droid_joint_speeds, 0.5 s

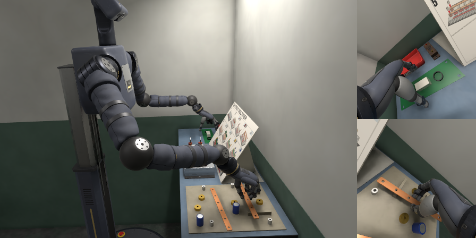R joints 37 44 -61 84 27 -43 46, 593 -264 893, 5 1 -100, 100 7 5, 14, tips 15 32 124, 24 61 125, 6 60 125, -10 41 57, -21 40 52. L joints 2 39 -2 88 38 -52 2, 516 433 898, 0 0 -100, -100 -3 0, 94, tips 15 8 124, 24 -101 125, 6 -101 125, -10 -40 66, -22 -39 60. Torso joints 867. Base. Camera 369 -1039 1475, -3 95 -32, 100 2 -4

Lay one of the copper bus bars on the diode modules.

[-0.20, 0.19, 0.03, 0.77, -0.29, -0.46, 0.40, 1.00, 0.000, 0.000, 0.000, 0.000, 0.000, 0.000, 0.000, 0.000, 0.000, -0.001, 0.002, -0.001, -0.001, 0.002, -0.001, 0.01, 0.00, -0.01, -0.02, 0.01, 0.00, -0.01, 0.02, 0.000, 0.000, 0.000, 0.000, 0.000, 0.000, 0.000, 0.000, 0.000, 0.000, 0.000, 0.000, 0.000, 0.000, 0.000, 0.001, 0.000, 0.000, 0.000]
